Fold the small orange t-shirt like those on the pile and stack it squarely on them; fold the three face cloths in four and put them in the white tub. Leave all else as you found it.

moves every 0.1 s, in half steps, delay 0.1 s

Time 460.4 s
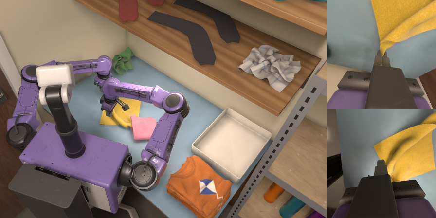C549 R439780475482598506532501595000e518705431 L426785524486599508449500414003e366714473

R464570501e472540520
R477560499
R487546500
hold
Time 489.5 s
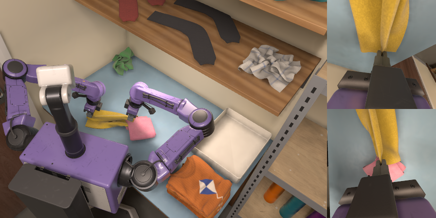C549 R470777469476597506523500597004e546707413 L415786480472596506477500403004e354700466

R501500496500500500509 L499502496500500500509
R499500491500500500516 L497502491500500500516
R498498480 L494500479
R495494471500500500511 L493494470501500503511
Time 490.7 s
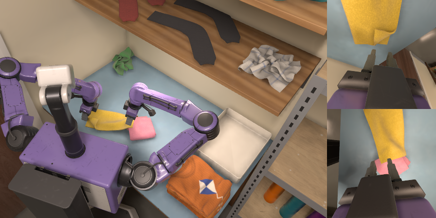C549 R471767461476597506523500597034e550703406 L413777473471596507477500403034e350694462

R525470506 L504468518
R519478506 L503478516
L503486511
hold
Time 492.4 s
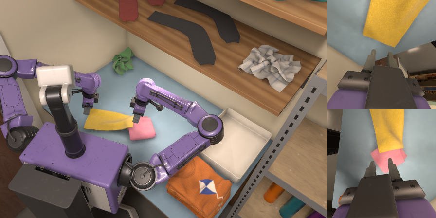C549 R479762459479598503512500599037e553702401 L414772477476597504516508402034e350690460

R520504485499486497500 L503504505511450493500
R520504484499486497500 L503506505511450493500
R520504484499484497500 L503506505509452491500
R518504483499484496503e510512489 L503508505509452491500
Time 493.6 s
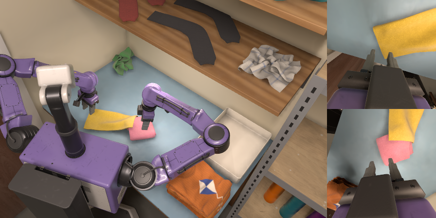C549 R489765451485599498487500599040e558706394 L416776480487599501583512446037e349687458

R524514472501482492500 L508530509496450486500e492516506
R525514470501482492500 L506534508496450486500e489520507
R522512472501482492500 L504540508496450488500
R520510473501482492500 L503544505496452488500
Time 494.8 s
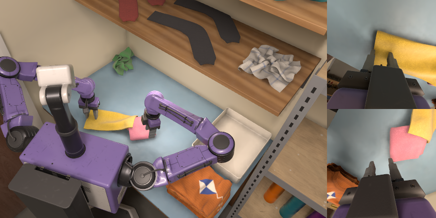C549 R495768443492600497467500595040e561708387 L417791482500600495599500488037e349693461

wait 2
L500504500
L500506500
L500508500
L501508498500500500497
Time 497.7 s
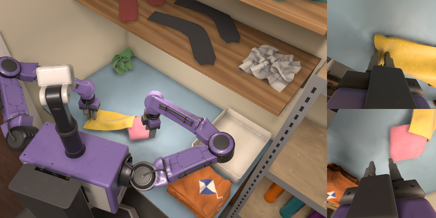C549 R495768442492600497467500595040e561708387 L417793482500600495599500487020e350694462

hold
L498506499500500500494
hold
hold
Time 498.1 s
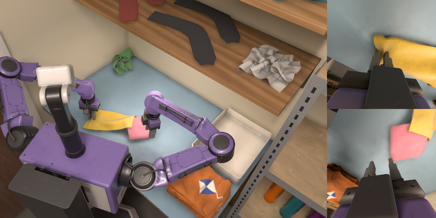C549 R495768442492600497467500595040e561708387 L417793482500600495599500487015e350694462

hold
L498508499499500502494
hold
L498506499
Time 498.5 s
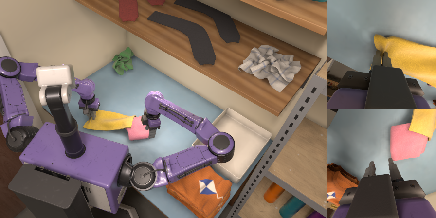C549 R495768442492600497467500595040e561708387 L417793482500600495599500487010e350694462

hold
L498506499500500500497
L498508499
hold
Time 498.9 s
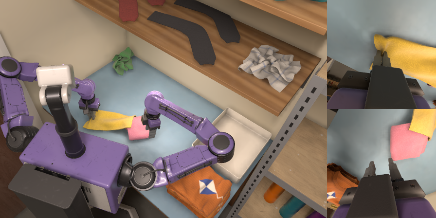C549 R495768442492600497467500595040e561708387 L417793482500600495599500487006e350694462

L498506499
hold
hold
hold
L498508499
hold
L498506499
hold
hold
L498508499
hold
hold
L497506501
hold
hold
L498508499
hold
L498506499
hold
hold
L498508499
hold
hold
L498506499
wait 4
L498508499
hold
hold
L498506499
hold
hold
hold
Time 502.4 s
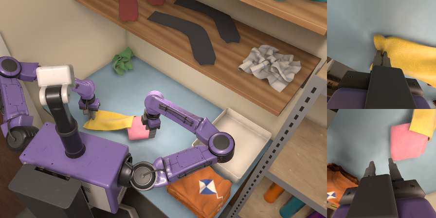C549 R495768442492600497467500595040e561708387 L417793482500600495599500487006e350693462

hold
L498508499
hold
hold
L498506499
hold
hold
hold
hold
L498508499
hold
hold
L498506499
hold
hold
hold
L498508499
hold
L498506499
hold
hold
L498508499
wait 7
L498500499
L500492500497500501500
L506476500
L513460498497500501490
L522448497
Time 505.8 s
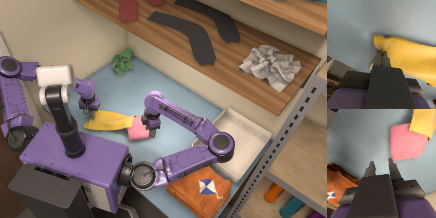C549 R495768443492600497467500595040e561708387 L418791482499600494599500487006e351692461

L531444496e513476492
L537444496e521478494
L542450495e525480496
L537460496e524482498
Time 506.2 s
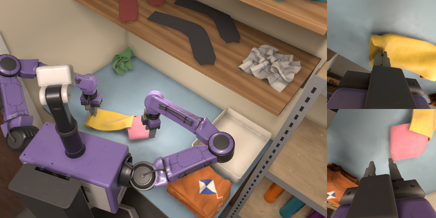C549 R495768443492600497467500595040e561708387 L422783481499600494599500487004e353688460

L529472495e520488498
L518484497
L509492499
hold
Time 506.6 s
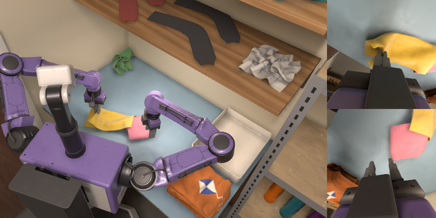C549 R495768442492600497467500595040e561708387 L427778481499600494599500487004e356687460

hold
hold
L498506499
L496514501
L487526500
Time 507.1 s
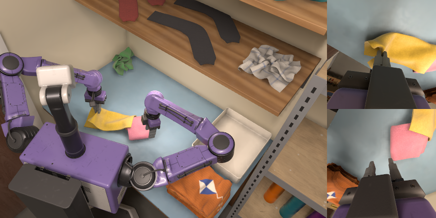C549 R495768443492600497467500595040e561708387 L427778481499600494599500487004e356687460

L480536502
L472544503
L463548504503500499509
L456546504e467524504
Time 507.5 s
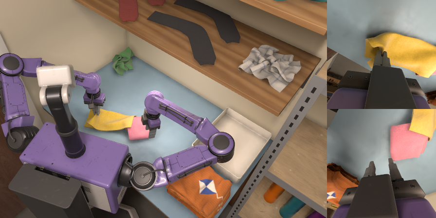C549 R495768443492600497467500595040e561708387 L424784481499600494599500487004e354689461

L452538505503500499529e456524498
L452518505503500492500
L456496504501498485506
L471476505501498479500
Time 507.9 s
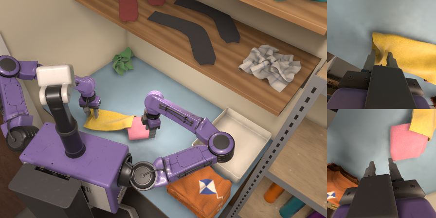C549 R495768443492600497467500595040e561708387 L417789482501600495599498487040e346693459

L485466501499500477500
L498466499498500480500
L504472499498500487500
hold
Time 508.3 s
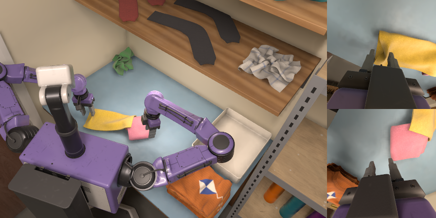C549 R495768442492600497467500595040e561708387 L414784482513599495598487488040e336695455

hold
hold
L500498500
hold
hold
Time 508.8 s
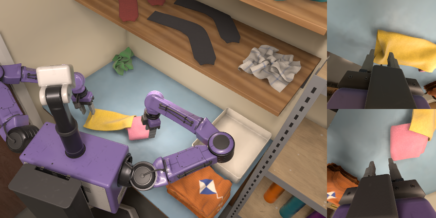C549 R495768443492600497467500595040e561708387 L415783482515599495598485488040e336695454

L504510499502500501507
L507520498502500501512
L509536497503500503500
L507546498
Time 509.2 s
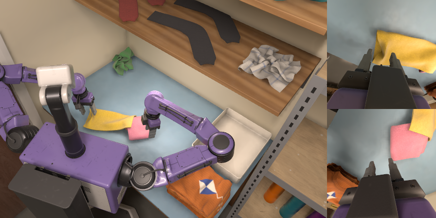C549 R495768443492600497467500595040e561708387 L415785482514599496598485488052e338695455

L504546499e517514518
L503540499e509516516
L500526500
hold
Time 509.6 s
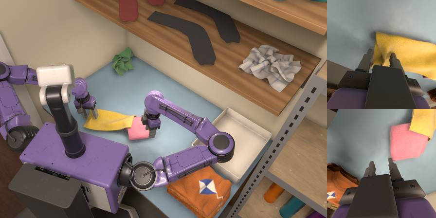C549 R495768443492600497467500595040e561708387 L416792482513599496598486488052e340697458

hold
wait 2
L500502500
L500504500
L501506498
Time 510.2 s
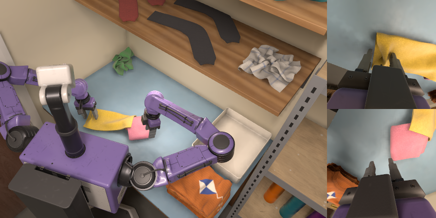C549 R495768443492600497467500595040e561708387 L416792482513599496598486488052e340697458

L503506499
L503506499
L502506501
L500508500
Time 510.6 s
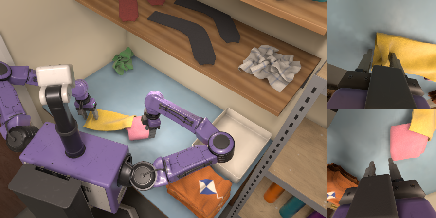C549 R495768442492600497467500595040e561708387 L416793482513599496598486488052e341697459

hold
L500506500
hold
L500504500
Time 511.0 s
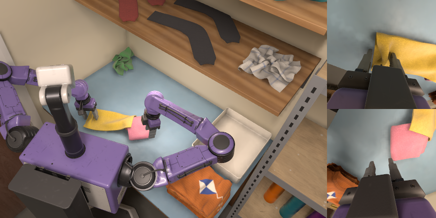C549 R495768442492600497467500595040e561708387 L416793482513599497598487488052e341697459

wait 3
Le513484498
Le529462495
Le544446494
Le545446492
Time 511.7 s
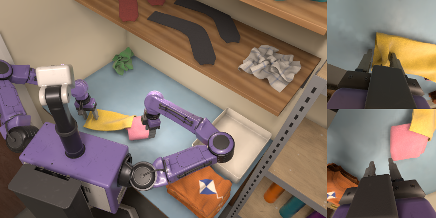C549 R495768442492600497467500595040e561708387 L416793482513599497598487488053e344692458

L500504500500500500500
hold
hold
hold
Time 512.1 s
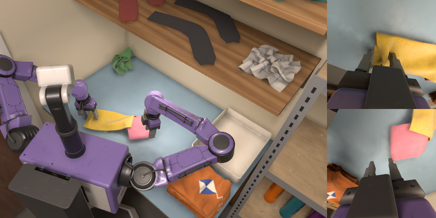C549 R495768442492600497467500595040e561708387 L416793482513599497598487488052e348688457

hold
L502504501499500497495
L504504499
L506504500499500496491
L507504498499500496500
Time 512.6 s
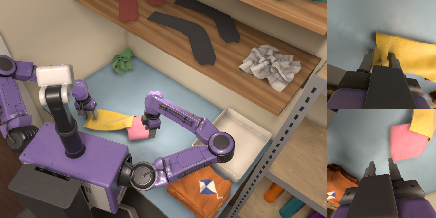C549 R495768442492600497467500595040e561708387 L416793482513599497598486488042e348688457

L509504499498500493494
L511504499498500493500
L511504499499500491495
L511504499499502491500
